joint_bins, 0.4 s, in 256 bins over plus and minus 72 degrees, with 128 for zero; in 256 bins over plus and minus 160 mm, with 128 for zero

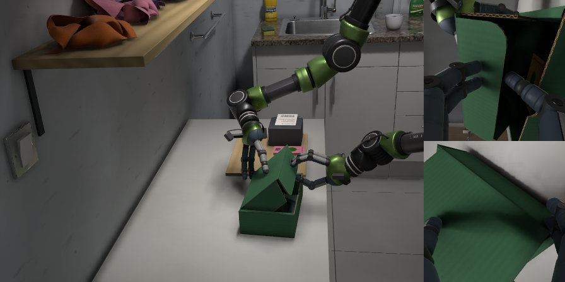R joints 6 19 52 67 -98 58, 533 -94 107, 1 54 -84, 25 -82 -52, 126, tips 0 -76 144, 12 71 147, -12 71 146. L joints -57 -15 81 -52 -37 74, 421 -46 125, 95 -31 -3, -3 1 -100, 28, tips 0 21 146, 12 -23 146, -12 -23 147. Torso joints 767. Base. Camera 719 1266 822, -4 -91 -40, -99 8 -8

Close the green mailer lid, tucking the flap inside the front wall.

127 129 128 125 127 128 227 128 130 129 128 128 128 128 128 128 135 129 144 174 99 84 55 128 128 128 128 129 128 128 130 128 128 128 128 128
